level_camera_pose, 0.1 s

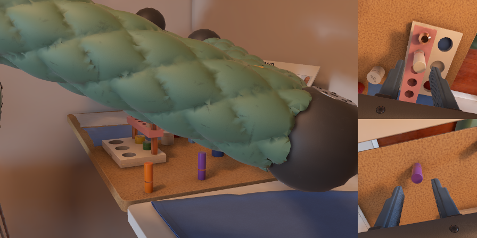R 56 247 915, 0 100 0, -91 0 -41, 42. L -79 193 1076, 0 100 0, -92 0 -40, 38. Base. Camera 354, 0 22 98, 100 0 0
R514562479500600500409500459042 L480548519500600500408500460038 B500500500

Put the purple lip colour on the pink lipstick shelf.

R514564479500600500409500459042 L484544525500600500408500460038
